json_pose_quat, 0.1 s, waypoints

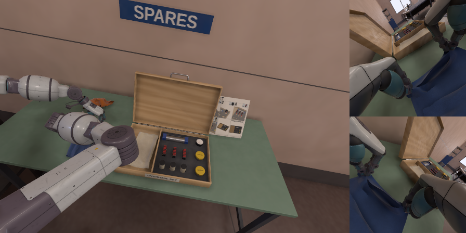R 634 109 63, 1 0 -100, 79 -61 1, 0, tips 20 47 153, 30 58 154, 8 58 153. L 780 237 42, 0 -1 -100, -48 88 -1, 0, tips 21 -52 153, 30 -63 155, 5 -58 153. Base. Camera 296 -562 928, 67 31 -67, 52 -84 13
{"right": {"position": [0.634, 0.109, 0.063], "rotation": [0.004, 0.897, 0.442, 0.004], "gripper": 0.000, "thumb": [0.020, 0.047, 0.153], "index": [0.030, 0.058, 0.154], "middle": [0.008, 0.058, 0.153]}, "left": {"position": [0.780, 0.237, 0.042], "rotation": [0.001, 0.245, -0.969, 0.004], "gripper": 0.000, "thumb": [0.021, -0.052, 0.153], "index": [0.030, -0.063, 0.155], "middle": [0.005, -0.058, 0.153]}, "base": [0.000, 0.000, 0.000]}

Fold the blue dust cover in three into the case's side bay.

{"right": {"position": [0.629, 0.110, 0.100], "rotation": [0.006, 0.895, 0.446, 0.004], "thumb": [0.027, 0.084, 0.135], "index": [0.028, 0.035, 0.142], "middle": [0.007, 0.048, 0.147]}, "left": {"position": [0.782, 0.242, 0.093], "thumb": [0.027, -0.089, 0.135], "index": [0.028, -0.036, 0.142], "middle": [0.008, -0.048, 0.147]}}
